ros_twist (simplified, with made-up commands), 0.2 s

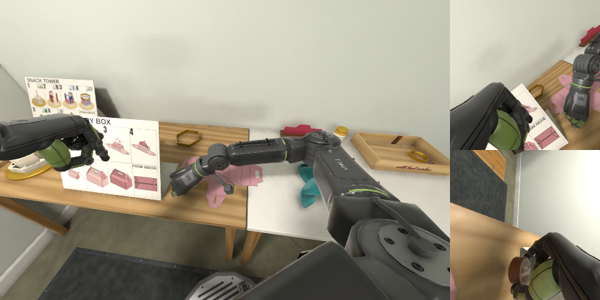R 457 -15 50, 55 18 -82, -32 95 -1, 28, tips 15 16 124, 15 74 125, 6 43 67, -10 40 59, -21 40 54. L 404 112 318, 20 -19 -96, -77 58 -27, 0, tips 21 -44 80, 18 -48 125, 6 -44 74, -10 -40 66, -22 -39 59. Base. Head -24 43. Camera 98 -33 544, 67 -30 -68, -41 -91 0

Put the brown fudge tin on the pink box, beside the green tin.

right_twist: {linear: {x: 0.022, y: -0.181, z: 0.032}, angular: {x: 0.00, y: 0.00, z: -0.53}}
right_gripper: {position: 0.013}
right_thumb: {thumb_x: 0.000, thumb_y: 0.000, thumb_z: 0.000}
right_index: {index_x: 0.000, index_y: 0.000, index_z: 0.000}
right_middle: {middle_x: 0.000, middle_y: 0.000, middle_z: -0.005}
right_ring: {ring_x: 0.000, ring_y: 0.000, ring_z: 0.000}
right_little: {little_x: -0.001, little_y: 0.003, little_z: -0.005}
left_twist: {linear: {x: -0.001, y: -0.002, z: 0.001}, angular: {x: 0.00, y: 0.00, z: 0.00}}
left_gripper: {position: 0.000}
left_thumb: {thumb_x: 0.000, thumb_y: 0.000, thumb_z: 0.000}
left_index: {index_x: 0.000, index_y: 0.000, index_z: 0.000}
left_middle: {middle_x: 0.000, middle_y: 0.000, middle_z: 0.000}
left_ring: {ring_x: 0.000, ring_y: 0.000, ring_z: 0.000}
left_little: {little_x: 0.000, little_y: 0.000, little_z: 0.000}
cmd_vel: {linear: {x: 0.000, y: 0.000}, angular: {z: 0.00}}
head: {pan: 0.00, tilt: 0.00}
